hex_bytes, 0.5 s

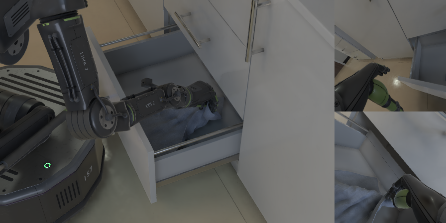R 85 1209 1140, 26 96 13, 64 -27 72, 0, tips 14 59 117, 20 44 121, 1 58 126, -13 50 122, -27 52 110. L -299 1026 1359, 0 100 0, -41 0 -91, 96, tips 15 12 123, 21 -106 124, 4 -106 125, -13 -107 122, -28 -104 102. Camera 1420, -1 73 68, 100 2 0

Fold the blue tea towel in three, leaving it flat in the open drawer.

78182E7EE7B17CA9A8FFF800800800800800800800800800800800800800800800800800800800800800000800800800800800800800800800800800800800800800
